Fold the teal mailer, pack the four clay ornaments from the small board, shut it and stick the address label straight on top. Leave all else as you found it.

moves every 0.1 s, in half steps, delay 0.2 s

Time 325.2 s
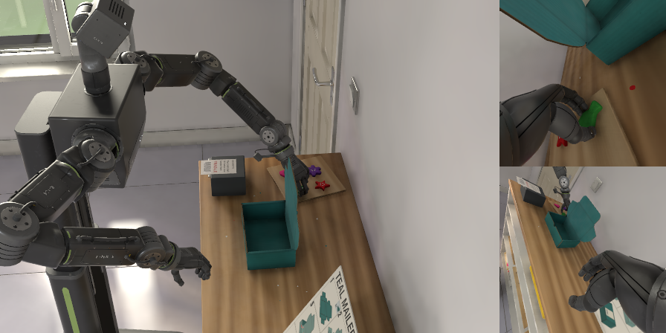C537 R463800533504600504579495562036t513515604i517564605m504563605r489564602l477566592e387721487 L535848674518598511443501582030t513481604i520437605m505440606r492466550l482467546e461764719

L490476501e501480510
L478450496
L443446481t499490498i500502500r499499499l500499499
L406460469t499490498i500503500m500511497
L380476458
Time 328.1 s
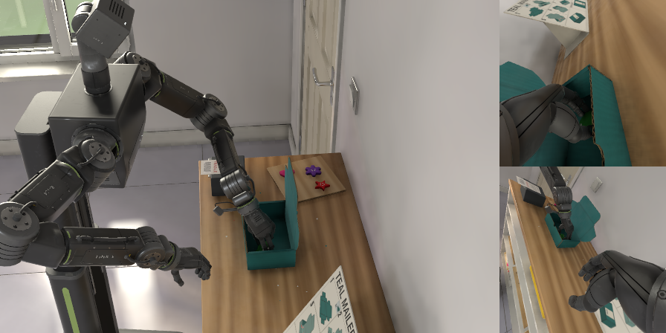C537 R463800533504600504579495562036t513515604i517564605m504563605r489564602l477566592e387721487 L507848608517598512443500582025t513480605i520443605m505442606r492464547l482465543e464788692

Lt500487497m501509497
hold
L496508507501498502500t499490498m501506499
L495508506t500496500m500502500
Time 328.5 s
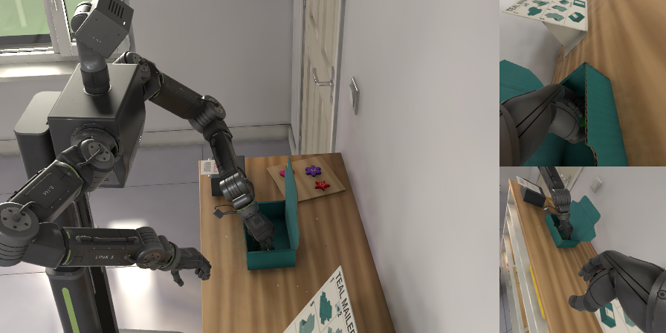C537 R463800533504600504579495562036t513515604i517564605m504563605r489564602l477566592e387721487 L507849608518598512443501582027t513482605i520442605m505444605r492464547l482465543e464788692

Lt500501500i500499500m499500500
Lm499499500
Lt500502500i500498500m500498501
Lt500502500i500497500m500497501
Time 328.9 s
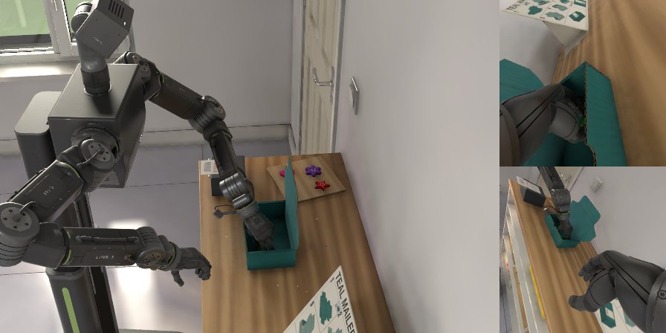C537 R463800533504600504579495562036t513515604i517564605m504563605r489564602l477566592e387721487 L507849608518598512442501582029t513484605i520441605m504443604r492464547l482465543e464788692

Lt500506499i500494500m500493501r500501501l500500501
Lt500509499i500487500m501486500r500501504l501502502
Lt499513499i500478500m501483500r500501503l500501503
Lt499512500i500474499m501485500r500501506l501502504
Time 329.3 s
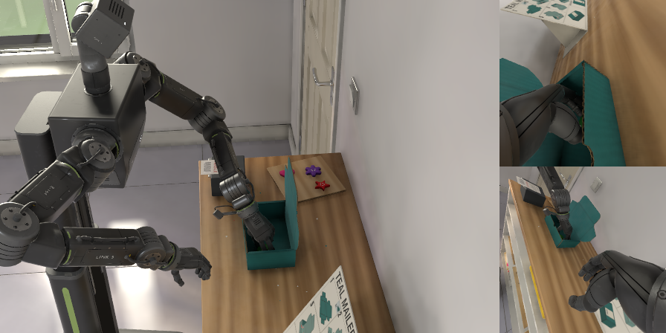C537 R463800533504600504579495562036t513515604i517564605m504563605r489564602l477566592e387721487 L507850608517598512442500582036t513487605i520439605m504438605r492465548l482465543e464788692

Li500477498l500501505
Li500486497r500501504
Li500503501r500500502
Li500511502
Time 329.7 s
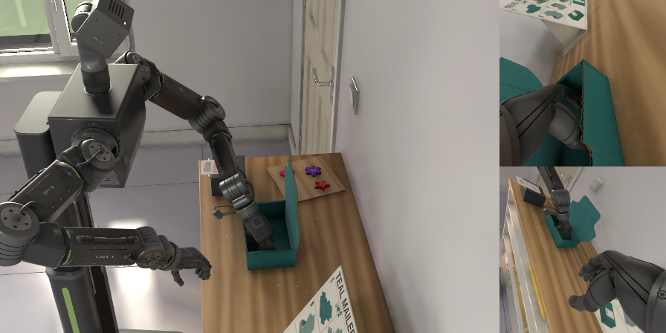C537 R463800533504600504579495562036t513515604i517564605m504563605r489564602l477566592e387721487 L507850608517598512442500582072t512500605i520411604m505421605r492466554l482468548e464788692

L499494502
L499468502t500499500i500506501
L499436504i500503500
L498404509e524462524
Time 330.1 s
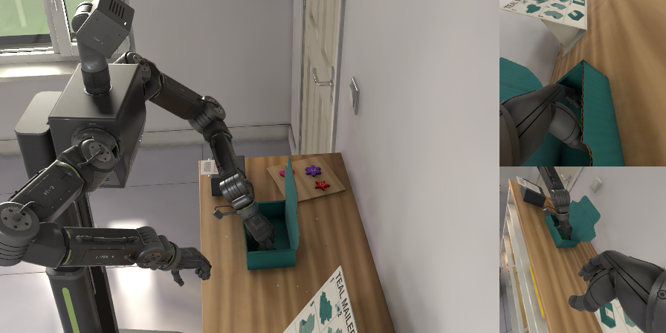C537 R463800533504600504579495562036t513515604i517564605m504563605r489564602l477566592e387721487 L506849608517598512442500582069t512501605i520419605m505421605r492466555l482468550e464788692

L498388521500496500500e524454533
L496394551500488500500
L495410583500480500500
L494426608500474500500
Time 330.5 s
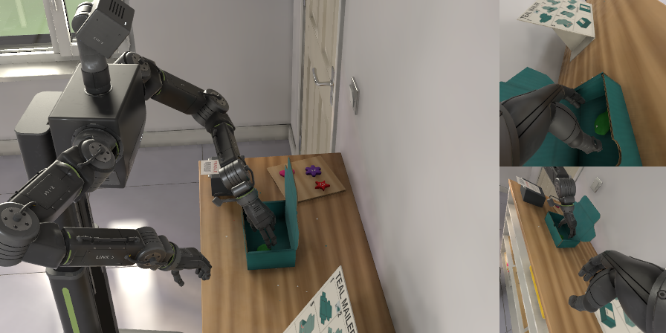C537 R463800533504600504579495562036t513515604i517564605m504563605r489564602l477566592e387721487 L507833610517598512441501581067t512500605i519421605m505421605r492466555l482468550e467781698

L494436618501472502500
L499440621502470501500
L507438619502470501500
L517436616502470499500e463434573
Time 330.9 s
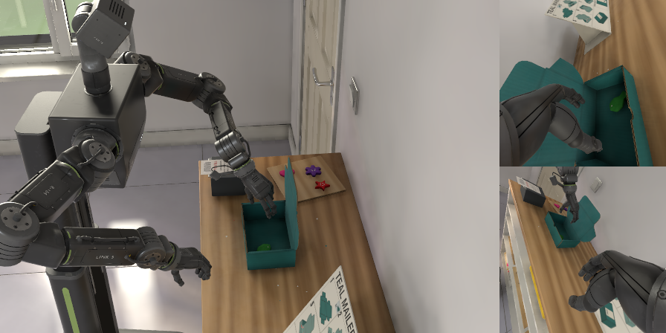C537 R463800533504600504579495562036t513515604i517564605m504563605r489564602l477566592e387721487 L506820628515598514430501571067t512500605i519421605m505421605r492466555l482468550e461773713

L529436615500470500500
L536438612500468500500
L546446610501468502500
L563478596502470499500
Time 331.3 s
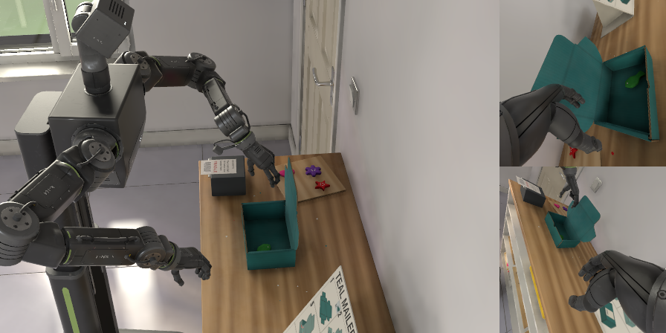C537 R463800533504600504579495562036t513515604i517564605m504563605r489564602l477566592e387721487 L508811646513598516420501559067t512500605i519421605m505421605r492466555l482468550e456765723

L583514580502474499500
L595546562500478500500
L600564552500482500500
L601572546502484499500
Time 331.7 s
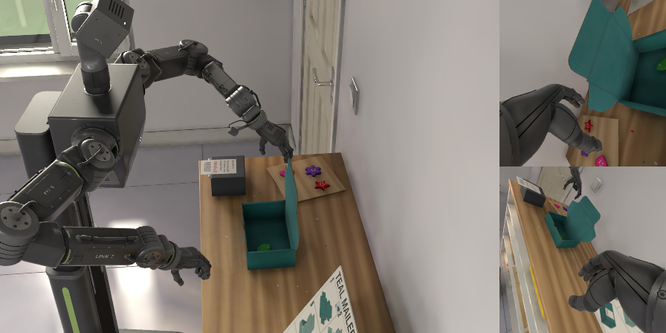C537 R463800534504600504579495562036t513515604i517564605m504563605r489564602l477566592e387721487 L519806663509598519410500544067t512500605i519421605m505421605r492466555l482468550e452758728

L600574544501484498500
L600574542501484498500e542530452
L600572542501484498500
L595568539501484498500
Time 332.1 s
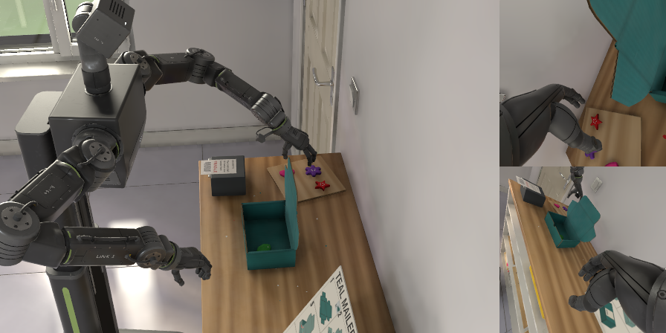C537 R463800533504600503579495562036t513515604i517564605m504563605r489564602l477566592e387721487 L539819673506598519406499533067t512500605i519421605m505421605r492466555l482468550e459765720

L583562536501486498500
L555542524
L524522512501496498500
hold
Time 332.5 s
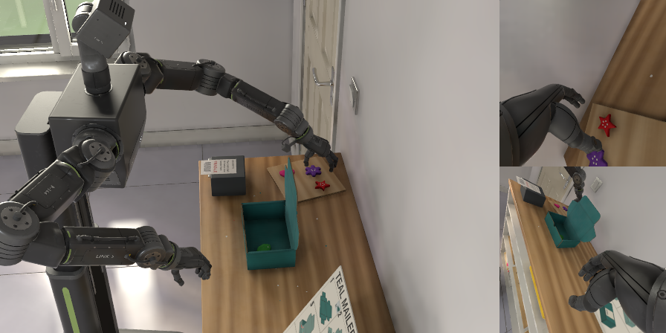C537 R463800533504600503579495562036t513515604i517564605m504563605r489564602l477566592e386721487 L555831680504598520403499524067t512500605i519421605m505421605r492466555l482468550e467769711

hold
hold
L496526499t500498500i500504500m500503500
L496552499i500502500m500501500
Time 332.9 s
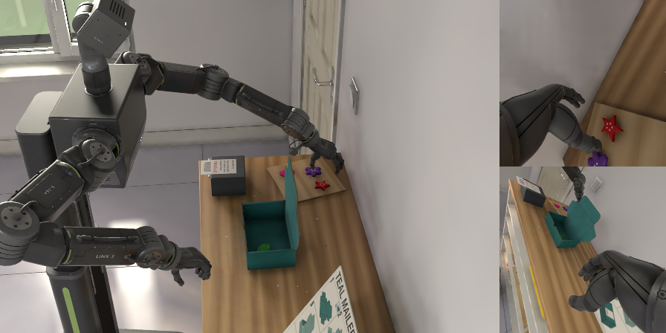C537 R463800534504600504579495562036t513515604i517564605m504563605r489564602l477566592e386721487 L557832681504598520403500523067t512500605i519421605m505421605r492466555l482468550e467770710

L494570500t500493500i500504500m500504500r500500499
L494568500t500497500r500500501
L494560500t500496500i500504500r500501500
L496548499t500501500i501500500r500500501
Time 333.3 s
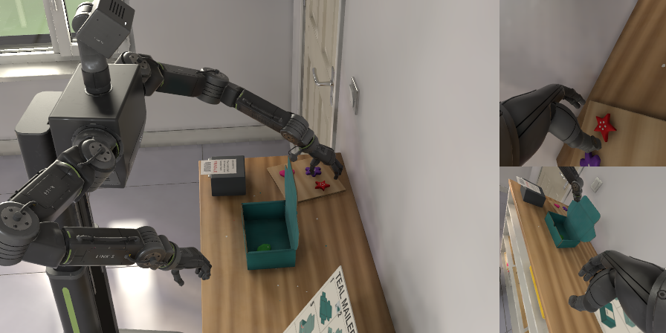C537 R463800533504600504579495562036t513515604i517564605m504563605r489564602l477566592e386721487 L556841680504598520403499523060t512496605i519425605m505423605r492466555l482468550e467774706

L496530501
Li500499500
hold
hold
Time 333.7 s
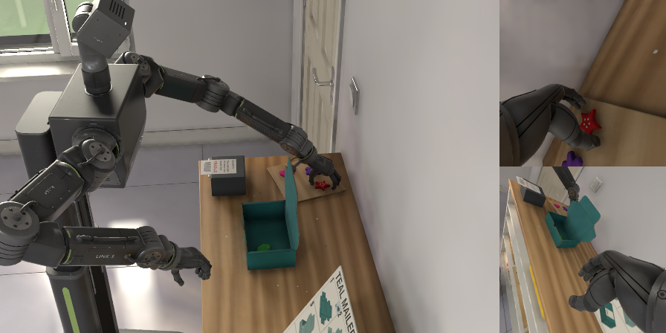C537 R463800533504600504579495562036t513515604i517564605m504563605r489564602l477566592e387721487 L556848680505598520403500523058t512496605i520426605m505425605r492466556l482468550e467777704

hold
Lt500496500i501506500m500505500
hold
Lt500496500i500506500m500505500
Lt500496500i500506501m500505500
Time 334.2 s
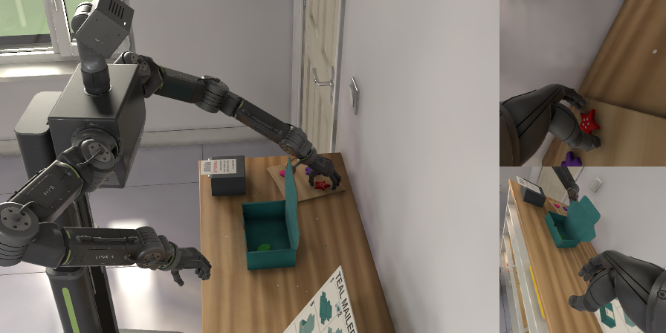C537 R463800533504600504579495562036t513515604i517564605m504563605r489564602l477566592e387721487 L556848680505598520403500523055t512494605i520427605m505427605r492466556l482468550e467777704

Lt500496500m500505500
Lt500496500m500505500
Lt500496500m500505500
Lt500496500i500504500m500505500
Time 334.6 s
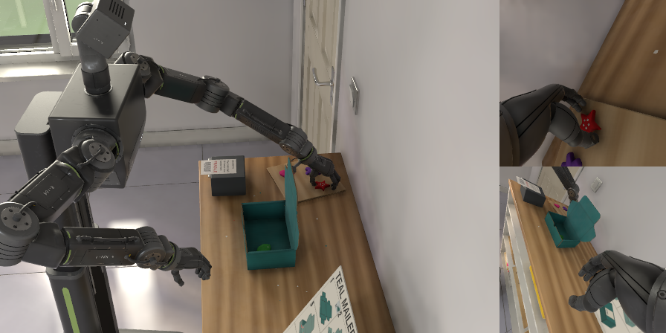C537 R463800533504600504579495562036t513515604i517564605m504563605r489564602l477566592e387721487 L556848680505598520403501523048t513490605i520428605m505433605r492466556l482468550e467777704

Lt500496500m500505500
Lt500496500i500499500m500505500
Lt500496500m500505500
Lt500496500m500505500
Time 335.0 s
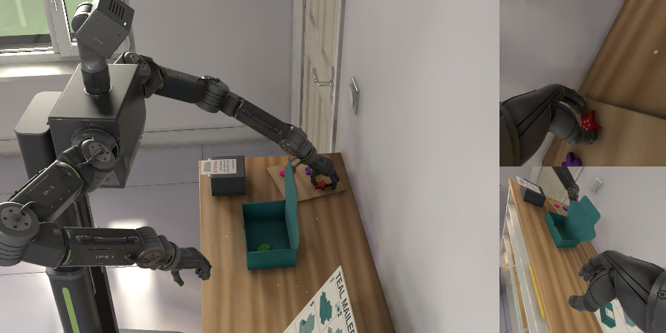C537 R463800533504600504579495562036t513515604i517564605m504563605r489564602l477566592e387721487 L556848680505598520403501523040t513485605i519428605m505439605r492466556l482468550e467777704

Lt500496500m500505500
Lt500496500m501505500
Lt500495500m501505500
Lt500495500m500505500
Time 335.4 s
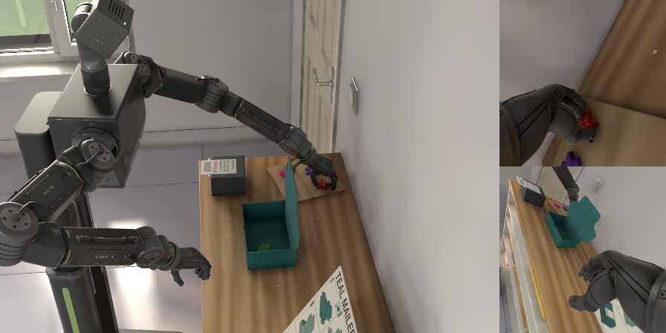C537 R463800533504600504579495562036t513515604i517564605m504563605r489564602l477566592e387721487 L556848680505598520403501523033t513481605i519427605m505445605r492466556l482468550e467777704

Lt500497499i500501500m500501499
Lt500493498i500504500m499503498r500500498l500499499
Lt501488497i500506500m500505497l501500498
Lm500506497r500500497l501499498
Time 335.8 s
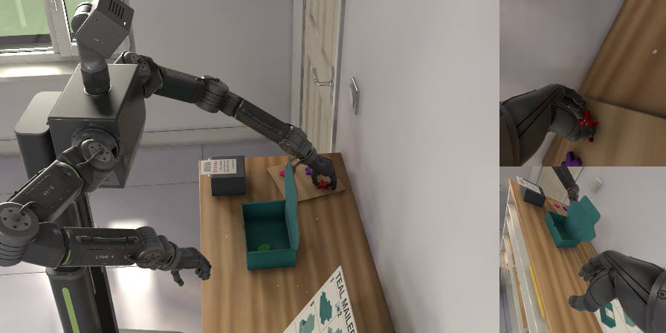C537 R463800533504600504579495562036t513515604i517564605m504563605r489564602l477566592e387721487 L556848680505598520403500523030t513479605i519427605m505446605r492466556l482467549e467777704

Li500507500m500508497l501499498
Lt499491498m499509497r500500498l501500498
Lr500500498l500500498
Lm499510497r500500498l500500498
